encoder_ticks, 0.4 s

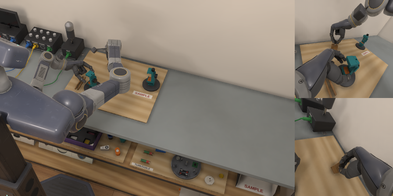R joints 13 77 -94 36 92 -40 -11, 718 -92 899, 1 0 -100, 86 51 1, 11, tips 15 32 124, 24 57 126, 6 59 125, -10 41 57, -22 41 52. L joints -40 38 58 71 29 -81 -18, 547 -33 903, -25 -75 -61, -95 32 0, 48, tips 15 -15 124, 24 -78 125, 6 -78 125, -10 -40 66, -21 -39 59. Torso joints 616. Base. Camera -529 -680 2255, 60 17 -78, 31 -95 3
2199,2927,978,2454,3096,1593,1927,11,15,32,124,24,57,126,6,59,125,-10,41,57,-22,41,52,1598,2475,2709,2850,2373,1123,1848,48,15,-15,124,24,-78,125,6,-78,125,-10,-40,66,-21,-39,59,616,0,0,2048

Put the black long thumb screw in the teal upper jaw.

2199,2927,978,2454,3096,1593,1927,0,16,45,121,22,51,123,6,52,122,-10,43,56,-21,41,52,1595,2473,2710,2849,2374,1128,1848,48,15,-15,124,24,-77,125,6,-78,125,-10,-40,66,-21,-39,59,616,0,0,2048
